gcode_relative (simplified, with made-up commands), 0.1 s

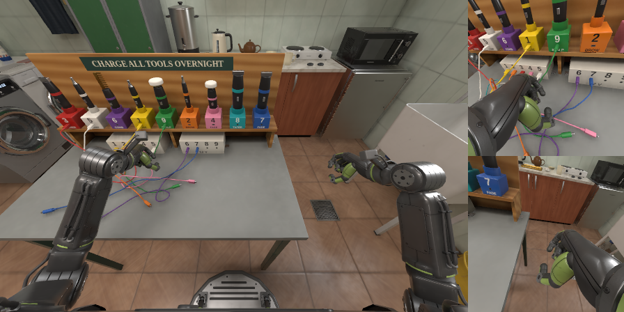R 447 -338 114, 17 43 -89, 96 -28 5, 17, tips 17 25 107, 17 69 107, 6 44 74, -10 40 66, -21 39 60. L 498 293 113, 27 -36 -89, -83 -56 -2, 16, tips 17 -25 107, 17 -69 108, 6 -43 74, -10 -40 66, -22 -39 59. Base. Head 0 46. Camera 102 0 557, 70 0 -72, 0 -100 0

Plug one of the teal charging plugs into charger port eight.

T1 G91 G1 X-0.2 Y0.4 Z0.2 A0.0 B0.0 C0.0 S17.3
T2 G91 G1 X-5.5 Y10.3 Z-0.8 A-0.1 B-0.3 C-4.3 S16.4
